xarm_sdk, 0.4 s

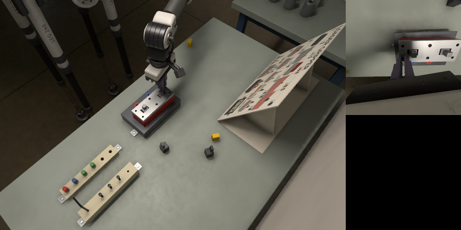R 618 -23 104, 0 0 -100, 20 -98 0, 7. Base. Camera 1019 -389 823, -35 36 -87, 74 67 -2
arm.set_servo_cartesian([618.2, -22.5, 103.9, -179.9, 0.0, 11.6])
arm.set_gripper_position(58)
base.move(0.0, 0.0, 0.0)

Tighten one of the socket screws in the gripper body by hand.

arm.set_servo_cartesian([618.2, -22.6, 102.9, -179.9, 0.0, 2.5])
arm.set_gripper_position(0)
